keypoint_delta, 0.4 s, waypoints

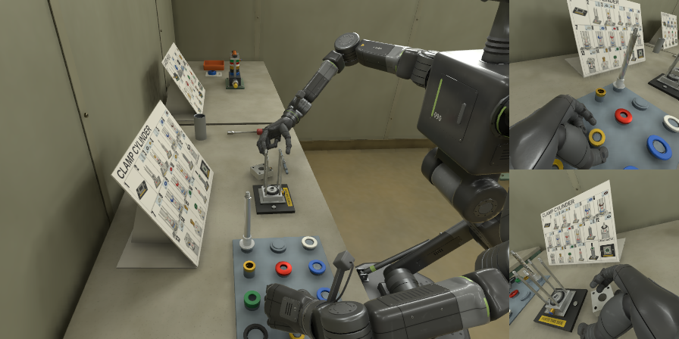R 86 531 976, 7 53 -84, -100 0 -8, 60, tips 15 9 124, 24 84 125, 6 84 125, -10 40 66, -22 39 59. L 87 589 448, 19 75 64, 96 0 -29, 25, tips 15 -19 125, 15 -74 126, 6 -44 75, -10 -40 66, -22 -40 59. Base. Camera 614, 1 53 85, 100 -2 0

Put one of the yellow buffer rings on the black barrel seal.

R500500500t500499500i500499500m500499500r500501499l500500500 L500507499496501502505501499t500497500i501504500m500500500r500500500l501500499 B500500500
